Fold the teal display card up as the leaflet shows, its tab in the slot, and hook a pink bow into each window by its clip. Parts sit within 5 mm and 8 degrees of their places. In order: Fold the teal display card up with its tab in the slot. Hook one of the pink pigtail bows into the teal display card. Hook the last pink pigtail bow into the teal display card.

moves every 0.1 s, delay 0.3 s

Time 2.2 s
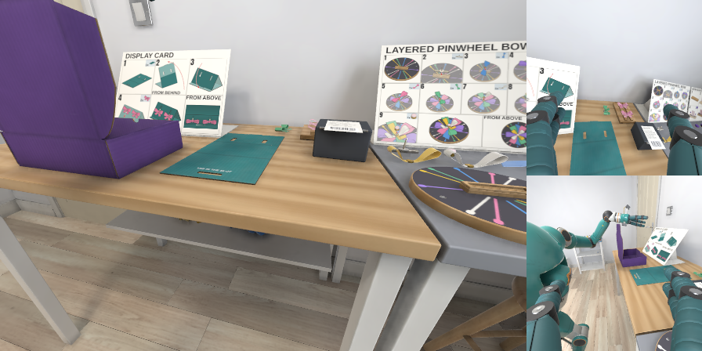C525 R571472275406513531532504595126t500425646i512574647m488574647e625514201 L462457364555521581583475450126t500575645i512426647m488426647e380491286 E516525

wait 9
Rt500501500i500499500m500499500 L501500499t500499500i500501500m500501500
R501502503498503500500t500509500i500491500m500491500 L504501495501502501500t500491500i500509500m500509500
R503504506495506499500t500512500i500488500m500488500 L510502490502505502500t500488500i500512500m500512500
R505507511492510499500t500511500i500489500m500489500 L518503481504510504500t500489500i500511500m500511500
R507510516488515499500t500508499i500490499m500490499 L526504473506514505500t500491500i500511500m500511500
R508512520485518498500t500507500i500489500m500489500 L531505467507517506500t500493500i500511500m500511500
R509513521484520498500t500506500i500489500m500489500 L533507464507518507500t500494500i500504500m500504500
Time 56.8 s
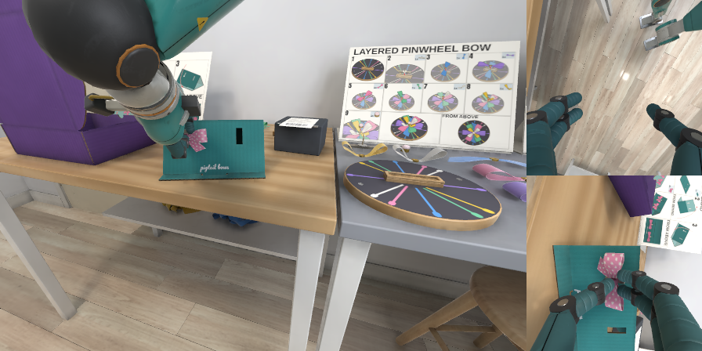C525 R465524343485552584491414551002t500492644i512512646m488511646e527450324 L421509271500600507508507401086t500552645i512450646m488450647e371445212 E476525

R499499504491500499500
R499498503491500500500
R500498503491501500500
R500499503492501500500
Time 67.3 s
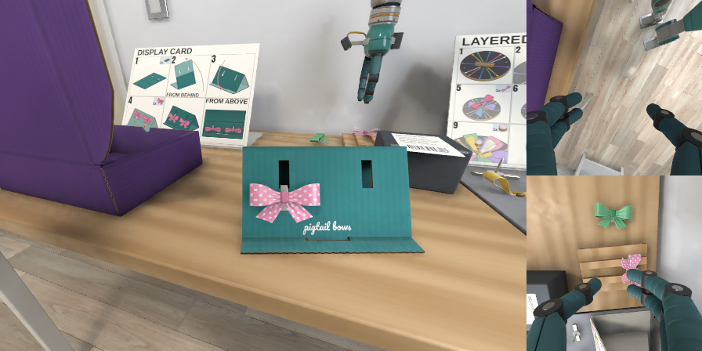C525 R569511392501600502532498595033t500474645i512524647m488524647e593447319 L421509271500600507508507401086t500552645i512450646m488450647e371445212 E476525

R513533514501499500500
R506526507
R501519502
R500513500
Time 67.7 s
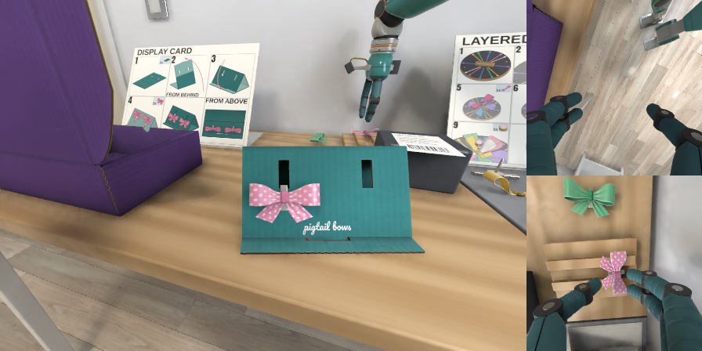C525 R576525400500600502530498595033t500474645i512524647m488524647e586456324 L421509271500600507508507401086t500552645i512450646m488450647e371445212 E476525

R500508500
R500504500
hold
hold
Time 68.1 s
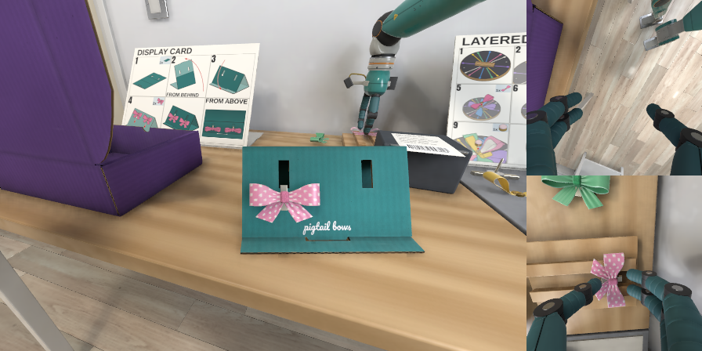C525 R577532401500600503529497596033t500474645i512524647m488524647e584461326 L421509271500600507508507401086t500552645i512450646m488450647e371445212 E476525

hold
hold
R500500500
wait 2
Rt500504500i500495500m500495500
hold
Rt500504500i500495500m500495500
Rt500504500i500495500m500495500
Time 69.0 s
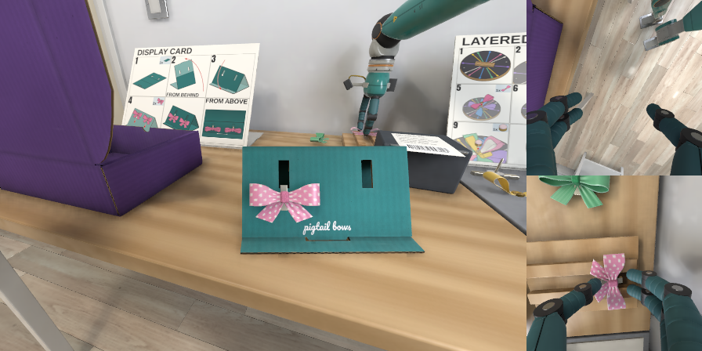C525 R577533401500600503529497596033t500474645i512524647m488524647e584462326 L421509271500600507508507401086t500552645i512450646m488450647e371445212 E476525

Rt500504500i500495500m500495500
Rt500504500i500495500m500495500
Rt500504500i500495500m500495500
Rt500504500i500495500m500495500
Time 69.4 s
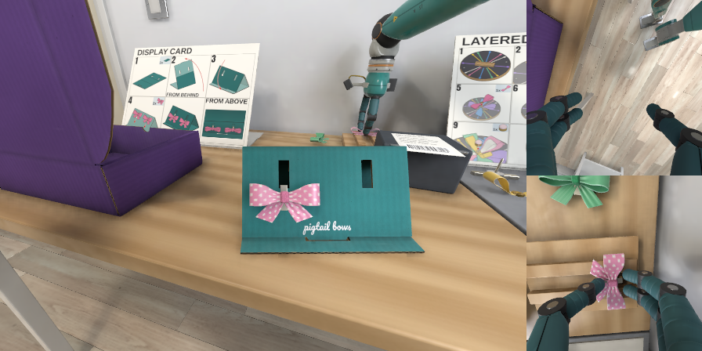C525 R577533401500600503529497596022t500480645i512518647m488519647e584462326 L421509271500600507508507401086t500552645i512450646m488450647e371445212 E476525

Rt500504500i500495500m500494500
Rt500499500i500499500m500494500
Rt500502499i500498499m500497499
Rt500506498i500496498m500495498
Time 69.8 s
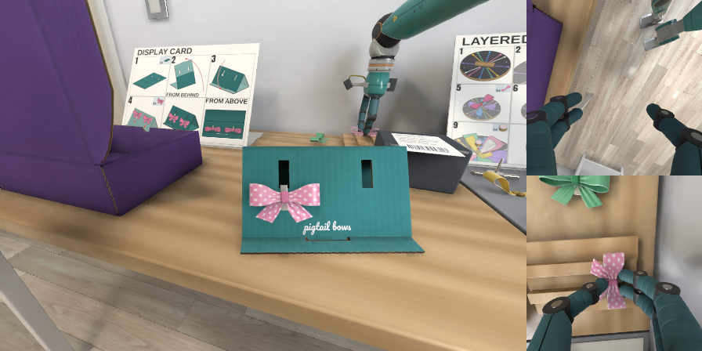C525 R577533401500600503529497596014t500483645i512514647m488514647e584462326 L421509271500600507508507401086t500552645i512450646m488450647e371445212 E476525

Rt500510496i500493497m500494496
Rt500507497i500496498m500496498
hold
Rt500506498
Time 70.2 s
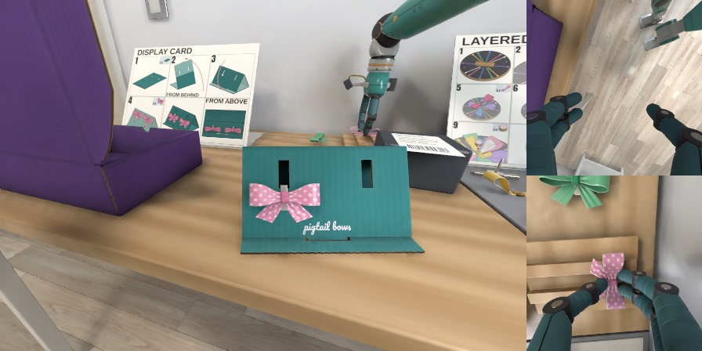C525 R577533401500600503529497596012t500483645i512512647m488513647e584462326 L421509271500600507508507401086t500552645i512450646m488450647e371445212 E476525

hold
hold
R500497500
R500493500
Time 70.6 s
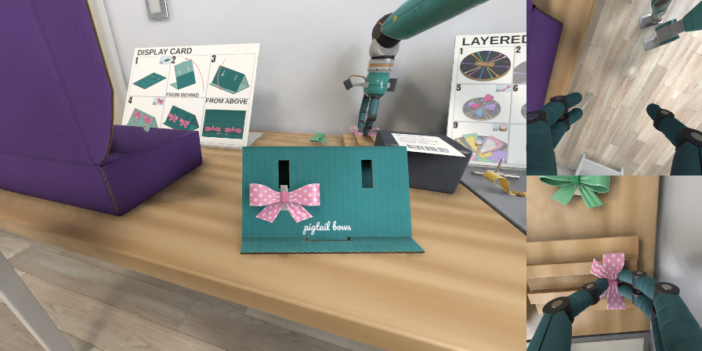C525 R577533401500600503529497596012t500484645i512512646m488513647e584462326 L421509271500600507508507401086t500552645i512450646m488450647e371445212 E476525

R499485499
R496477497
R491470493
R484466489
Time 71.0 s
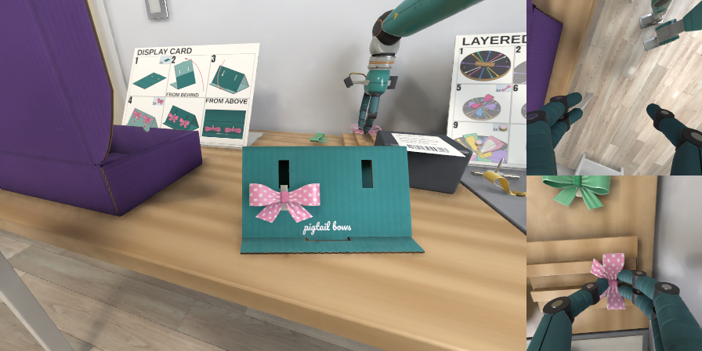C525 R577531401500600503529497596012t500484645i512512646m488513646e584461325 L421509271500600507508507401086t500552645i512450646m488450647e371445212 E476525

R478466485
R472469483
R468472480
R466476479
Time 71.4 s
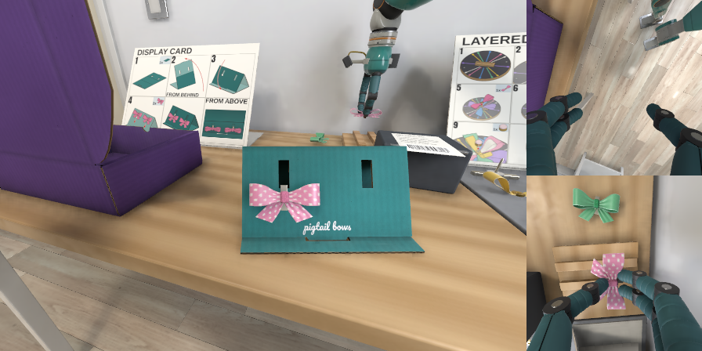C525 R572518397500600503529497596012t500484645i512512646m488513646e588453323 L421509271500600507508507401086t500552645i512450646m488450647e371445212 E476525

R466481479
R470487481
R478492486
R486496491e497493500
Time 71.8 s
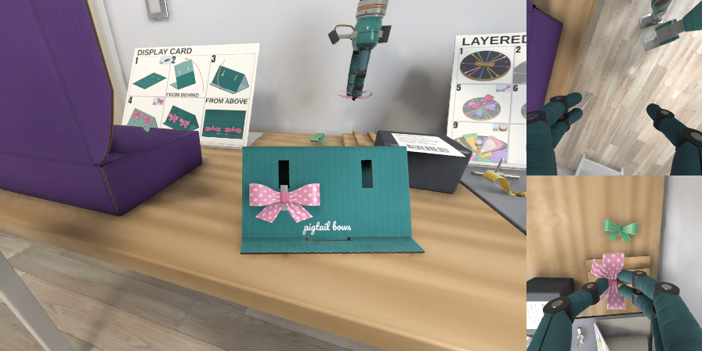C525 R558506389501600504529496596012t500484645i512512646m488513646e591446320 L421509271500600507508507401086t500552645i512450646m488450647e371445212 E476525

R493499496e497494500
Re500499499
hold
R501499500
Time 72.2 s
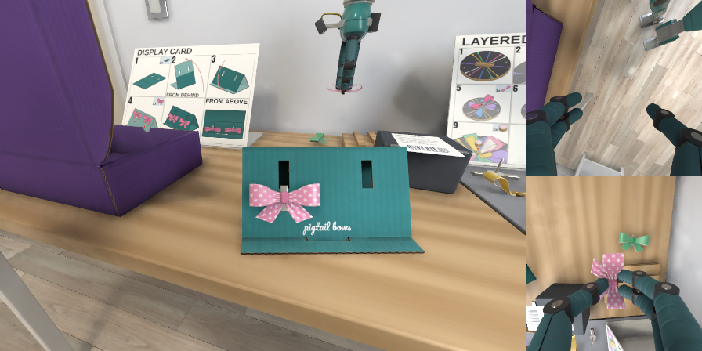C525 R549503383501600503529497596012t500484645i512512646m488513646e591443319 L421509271500600507508507401086t500552645i512450646m488450647e371445212 E476525

hold
B494498500
B482495500
B469491500
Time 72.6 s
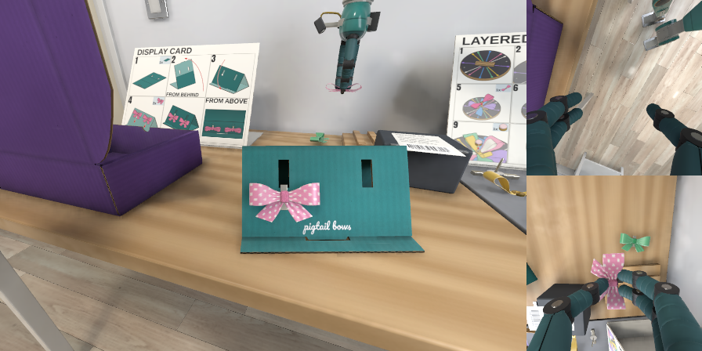C525 R549503383501600503529497596012t500484645i512512646m488513646e591443319 L421509271500600507508507401086t500552645i512450646m488450647e371445212 E476525

B459488500
B450486500
B444484500
B440483500
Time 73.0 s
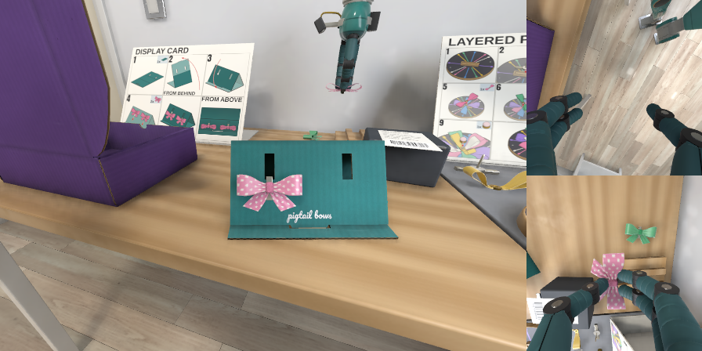C525 R549503383501600503529497596012t500484645i512512646m488513646e590443321 L421509271500600507508507401086t500552645i512450646m488450647e370445213 E476525

B439483500
B440483500
B445484500
B452486500
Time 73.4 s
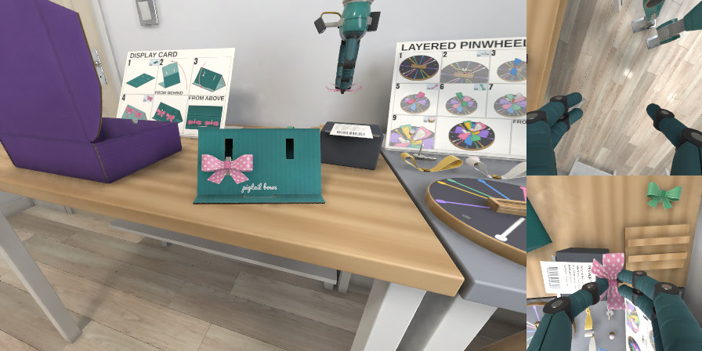C525 R549503383501600503529497596012t500484645i512512646m488513646e589443322 L421509271500600507508507401086t500552645i512450646m488450647e369445215 E476525

B461489500
B472492500
B485495500
hold
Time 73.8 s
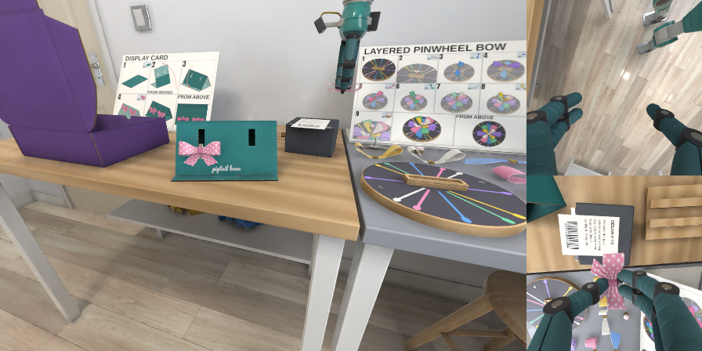C525 R549503383500600503529497596012t500484645i512512646m488513646e589443321 L421509271500600507508507401086t500552645i512450646m488450647e369445214 E476525

hold
hold
hold
hold
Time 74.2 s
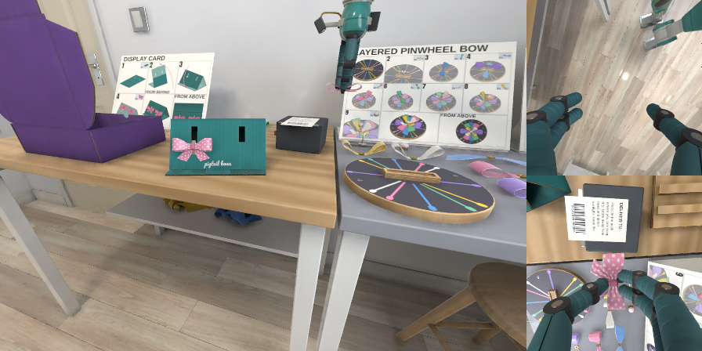C525 R549503383500600503529497596012t500484645i512512646m488513646e591443319 L421509271500600507508507401086t500552645i512450646m488450647e371445212 E476525

hold
hold
R495500495502499500500
R489500489506498499500
